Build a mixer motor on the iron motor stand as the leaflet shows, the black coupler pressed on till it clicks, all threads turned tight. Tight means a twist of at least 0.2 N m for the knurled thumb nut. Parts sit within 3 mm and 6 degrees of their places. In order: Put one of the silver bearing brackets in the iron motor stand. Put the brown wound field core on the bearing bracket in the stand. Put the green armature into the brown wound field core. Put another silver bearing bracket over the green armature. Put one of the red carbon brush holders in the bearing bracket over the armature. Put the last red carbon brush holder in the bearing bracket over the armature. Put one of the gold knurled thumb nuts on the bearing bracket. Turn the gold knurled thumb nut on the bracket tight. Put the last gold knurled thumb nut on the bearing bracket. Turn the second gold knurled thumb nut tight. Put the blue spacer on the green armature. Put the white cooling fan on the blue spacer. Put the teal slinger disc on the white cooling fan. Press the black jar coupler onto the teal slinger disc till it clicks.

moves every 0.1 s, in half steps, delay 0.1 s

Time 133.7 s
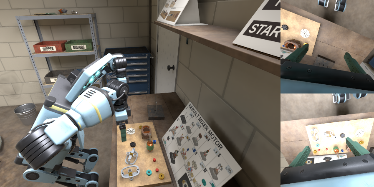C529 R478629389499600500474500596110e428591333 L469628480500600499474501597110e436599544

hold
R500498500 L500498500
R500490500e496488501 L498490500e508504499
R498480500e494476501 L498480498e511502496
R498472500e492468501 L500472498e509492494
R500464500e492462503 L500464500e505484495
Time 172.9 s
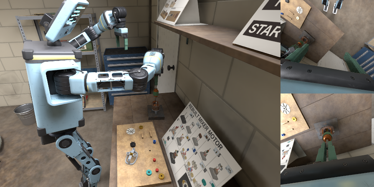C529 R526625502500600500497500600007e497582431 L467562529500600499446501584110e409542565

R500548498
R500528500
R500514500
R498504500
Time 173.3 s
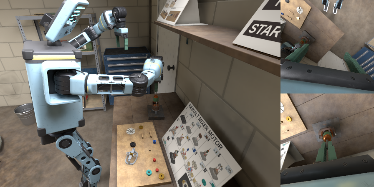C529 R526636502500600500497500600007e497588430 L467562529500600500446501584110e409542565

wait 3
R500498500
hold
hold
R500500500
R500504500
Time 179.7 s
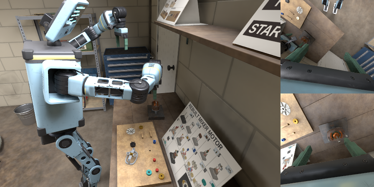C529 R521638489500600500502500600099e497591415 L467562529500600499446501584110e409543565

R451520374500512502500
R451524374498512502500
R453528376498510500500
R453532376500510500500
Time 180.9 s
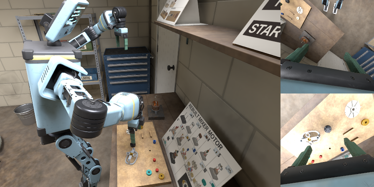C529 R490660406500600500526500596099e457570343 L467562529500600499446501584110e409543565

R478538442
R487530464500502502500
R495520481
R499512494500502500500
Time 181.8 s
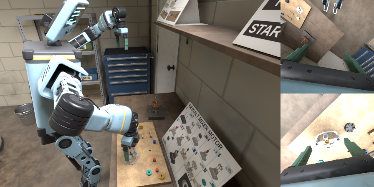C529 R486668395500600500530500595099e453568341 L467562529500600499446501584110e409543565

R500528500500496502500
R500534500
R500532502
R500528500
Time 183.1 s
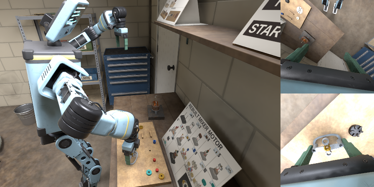C529 R486678395499600500528500596086e457572343 L467562529500600499446501584110e409543565

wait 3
R500496500
R502480502
R505460511500498500500
R513442538500496500500
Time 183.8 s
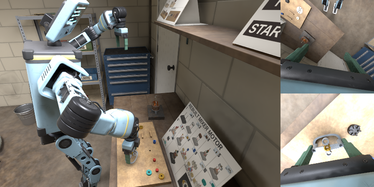C529 R486675395499600500528500596086e457571343 L467562529500600499446501584110e409543565

R523434566500494500500
R533432592500492500500
R539434605500492500500
R540438613500492500500
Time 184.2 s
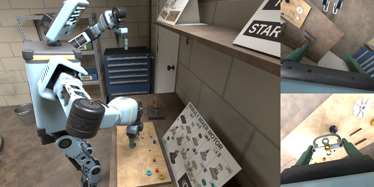C529 R493659414500600500523500597086e464576347 L467562529500600500446501584110e409543565

R542444615500490500500
R544448617500490500500e581548584
R544452617500490500500e579538596
R545454620500490500500e574530606
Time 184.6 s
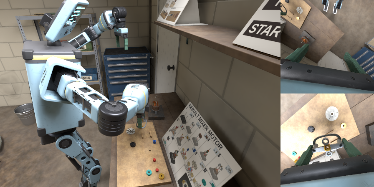C529 R501648436499600500517500599086e476585359 L467562529500600500446501584110e409543565

R543460619500490500500e567526613
R545460622502490498500e558514617
R545466622500490498500
R547468624500490498500
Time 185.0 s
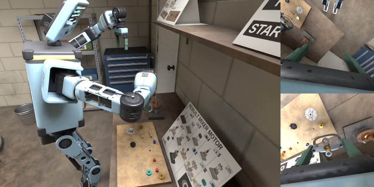C529 R511640462499600500509500600086e491590383 L467563529500600500446501584110e409543565

R547472624502490498500
R547484624502490498500
R546498618500490498500
R538516598500492498500
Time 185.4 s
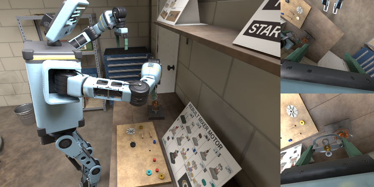C529 R520635488499600500501500600086e498590411 L467562529500600500446501584110e409543565

R530530573502494498500
R517542539e492506543
R508542513
R504530501500500498500
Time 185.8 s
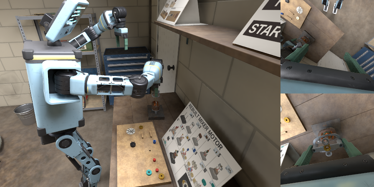C529 R525641502500600500498500600086e496590430 L467562529500600500446501584110e409543565

R500520498
R502508500
hold
hold
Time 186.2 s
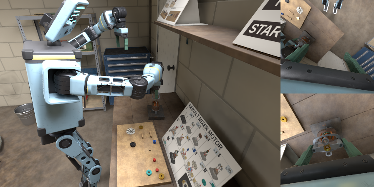C529 R526645502500600500498500600086e496592430 L467562529500600499446501584110e409542565

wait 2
R500502498
R500506498500498500500
R500510498
R500510500500498502500
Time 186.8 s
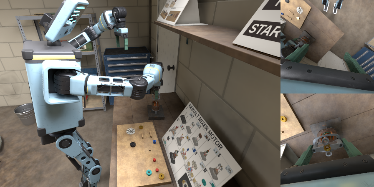C529 R526646502500600500497500600086e496592430 L467562529500600499446501584110e409542565

R500510500
R500510500500500500500
R500510500
R500510500
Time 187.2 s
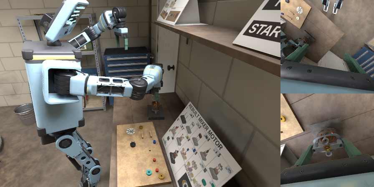C529 R526648502499600500496500600086e496593430 L467562529500600499446501584110e409542565

R500510500
R500510500
R500510500
R500510500
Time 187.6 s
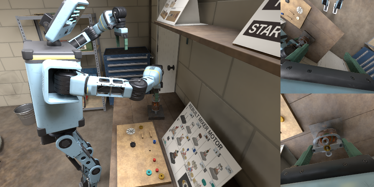C529 R526651502500600500496500600086e495594431 L467562529500600499446501584110e409542565

hold
R500502500
hold
hold
R500510500
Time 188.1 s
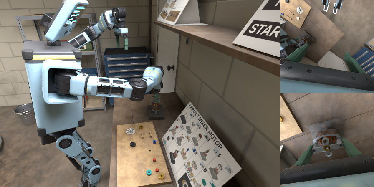C529 R526651502500600500496500600086e495595431 L467562529500600499446501584110e409542565

R500522498
R500530498
R500532500
R500528500
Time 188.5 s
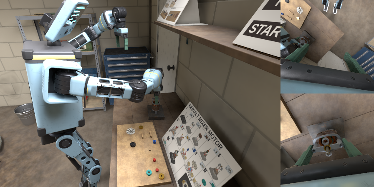C529 R526657502499600500496500600086e494598431 L467562529500600499446501584110e409542565

R500522498
R500514498
R500508498
hold
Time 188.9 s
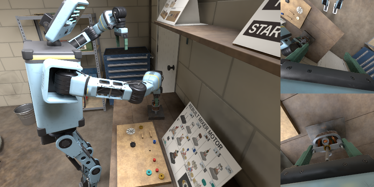C529 R526660502500600500496500600086e494599431 L467562529500600499446501584110e409542565

hold
R500504500500500500510
R500502500500500500508
hold
hold
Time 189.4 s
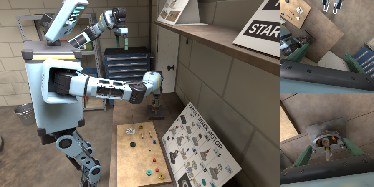C529 R526661501500600500496500600094e494599431 L467563529500600499446501584110e409543565

hold
R500500500
R500490500
R500468500
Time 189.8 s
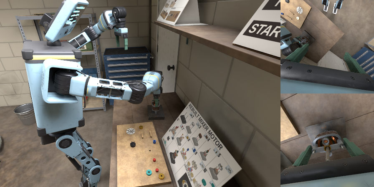C529 R526661502500600500496500600094e494599431 L467562529500600499446501584110e409542565

R500444500
R500426500e511462494
R499422494
R496430483
